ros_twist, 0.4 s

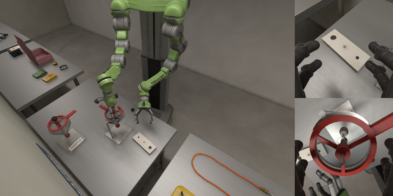R 617 -23 264, 3 -1 -100, -65 -76 -1, 126, tips 19 -74 146, 18 74 146, -18 74 147, -18 -74 146. L 551 171 149, 76 31 -57, 38 -93 0, 78, tips 19 47 147, 18 -47 147, -18 -47 147, -18 47 147. Base. Camera 1114 478 1073, -62 -30 -73, -40 92 -4

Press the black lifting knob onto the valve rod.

right_twist: {linear: {x: 0.003, y: -0.078, z: 0.205}, angular: {x: -0.29, y: -0.46, z: 0.16}}
right_gripper: {position: 0.126}
right_thumb: {thumb_x: 0.000, thumb_y: 0.000, thumb_z: 0.000}
right_index: {index_x: 0.000, index_y: 0.000, index_z: 0.000}
right_middle: {middle_x: 0.000, middle_y: 0.000, middle_z: 0.000}
right_ring: {ring_x: 0.000, ring_y: 0.000, ring_z: 0.000}
left_twist: {linear: {x: 0.000, y: 0.000, z: 0.000}, angular: {x: 0.00, y: 0.00, z: 0.00}}
left_gripper: {position: 0.078}
left_thumb: {thumb_x: 0.000, thumb_y: 0.000, thumb_z: 0.000}
left_index: {index_x: 0.000, index_y: 0.000, index_z: 0.000}
left_middle: {middle_x: 0.000, middle_y: 0.000, middle_z: 0.000}
left_ring: {ring_x: 0.000, ring_y: 0.000, ring_z: 0.000}
cmd_vel: {linear: {x: 0.000, y: 0.000}, angular: {z: 0.000}}
